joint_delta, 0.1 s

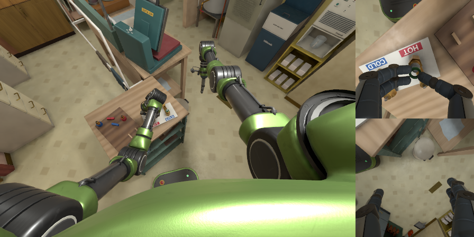R joints 10 57 21 1 -112 2, 689 -328 166, 10 -2 -100, 97 -21 10, 126, tips 0 -75 146, 12 74 147, -12 74 147. L joints -27 19 73 -40 -100 -82, 548 61 86, -1 1 -100, 25 97 1, 11, tips 0 14 129, 12 -14 131, -12 -14 131. Torso joints 795. Base. Camera 96 -16 919, 42 -10 -90, -23 -97 0

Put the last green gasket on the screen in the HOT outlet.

R500500499500501500500 L498506488497495504489t500496498i500503498m500503499 B500500500
